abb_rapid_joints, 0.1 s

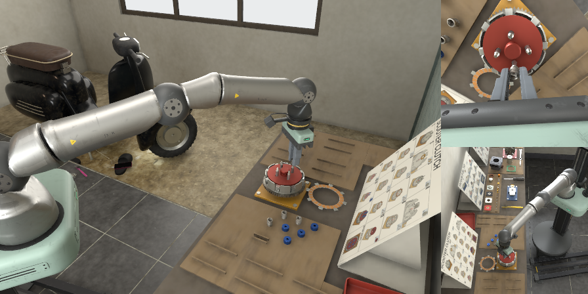R joints -4 75 -15 27 14 79 2, 775 13 897, 0 0 -100, 8 100 0, 16. Torso joints 541. Base. Camera 289 -692 1506, 28 78 -56, 94 -35 -3
MoveAbsJ [-4.4,74.8,-14.7,27.4,14.4,78.9,2.4], vmax, fine, tool0;
g_MoveTo 15.6;
Set_torso [540.5];
Set_base [0.0,0.0,0.0];

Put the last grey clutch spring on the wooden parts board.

MoveAbsJ [-4.8,69.9,-14.7,34.0,14.1,77.4,1.3], vmax, fine, tool0;
g_MoveTo 9.2;
